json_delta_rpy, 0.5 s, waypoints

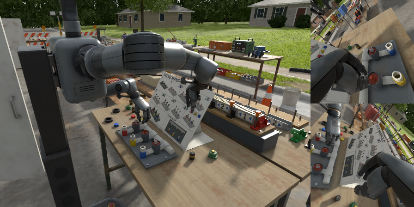R 461 -302 307, 0 0 -100, 45 89 0, 25, tips 17 26 124, 25 67 124, 6 67 125, -13 40 66. L 347 -29 142, 0 0 -100, -41 91 0, 11, tips 17 -32 124, 25 -59 125, 6 -59 125, -13 -41 61. Base. Camera -114 -903 665, 49 78 -39, 85 -53 0

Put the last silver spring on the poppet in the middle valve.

{"right": {"position": {"x": -0.3, "y": 0.6, "z": 0.2}, "thumb": {"thumb_x": 0.0, "thumb_y": -0.7, "thumb_z": 0.0}, "index": {"index_x": 0.5, "index_y": -0.7, "index_z": 0.0}, "middle": {"middle_x": 0.0, "middle_y": 0.1, "middle_z": 0.0}, "ring": {"ring_x": -0.1, "ring_y": -0.1, "ring_z": 0.0}}, "left": {"position": {"x": 2.8, "y": -15.6, "z": -21.6}, "rotation": {"roll": 0.0, "pitch": -0.1, "yaw": -1.4}, "grip": 0.00, "thumb": {"thumb_x": 0.0, "thumb_y": -6.0, "thumb_z": -2.0}, "index": {"index_x": 0.0, "index_y": 2.5, "index_z": -0.7}, "middle": {"middle_x": 0.0, "middle_y": 2.4, "middle_z": -0.9}, "ring": {"ring_x": 0.0, "ring_y": -1.0, "ring_z": -1.0}}}
